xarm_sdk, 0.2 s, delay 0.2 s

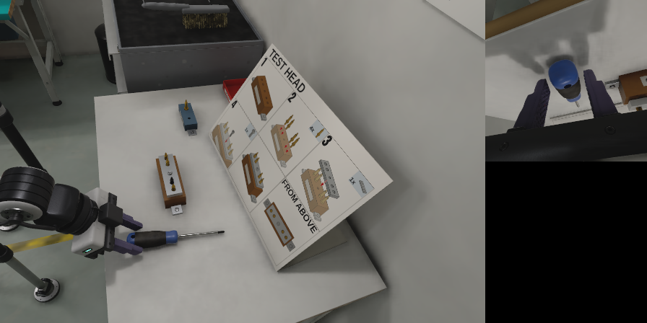R 634 -315 30, 57 8 -82, -15 99 -1, 43. Camera 764 -582 617, 13 63 -77, 99 -5 13
arm.set_servo_cartesian([633.9, -315.2, 30.2, -179.1, 34.8, -170.7])
arm.set_gripper_position(331)

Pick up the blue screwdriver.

arm.set_servo_cartesian([642.6, -313.4, 17.4, -179.0, 34.8, -170.7])
